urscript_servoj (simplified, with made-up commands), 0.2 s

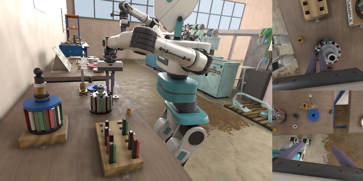R joints -8 126 36 96 -49 107 -153, 350 -368 349, 0 0 -100, 0 -100 0, 128. L joints 107 21 -102 95 -74 83 -12, 446 58 113, 0 0 -100, 99 11 0, 12. Torso joints 342. Base. Camera 446 897 419, -16 -93 -33, -99 15 6
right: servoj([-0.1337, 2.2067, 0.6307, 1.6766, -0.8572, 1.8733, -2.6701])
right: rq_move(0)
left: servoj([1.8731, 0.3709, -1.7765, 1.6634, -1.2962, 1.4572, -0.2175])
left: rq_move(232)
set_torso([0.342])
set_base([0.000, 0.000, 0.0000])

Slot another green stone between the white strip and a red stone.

left: servoj([1.8738, 0.3715, -1.7767, 1.6655, -1.2972, 1.4564, -0.2165])
left: rq_move(212)
set_base([0.000, 0.000, 0.0003])
